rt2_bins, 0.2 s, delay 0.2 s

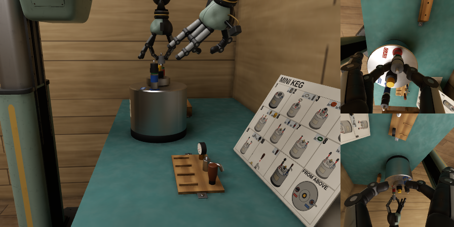R 510 -254 342, -21 46 -87, -91 -41 0, 33, tips 0 -26 129, 23 99 133, 0 24 130, -23 103 129. L 401 114 308, -1 1 -100, 100 0 -1, 20, tips 0 20 144, 23 -81 144, 0 -18 146, -23 -88 141. Base. Camera 355 -1030 388, 7 96 -28, 100 -7 0

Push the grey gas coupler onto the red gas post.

0 128 128 128 128 128 128 189 128 128 128 128 128 128 128 128 128 128 128 128 128 128 127 128 128 128 244 128 128 128 128 128 128 128 128 128 128 128 128 128 128 128
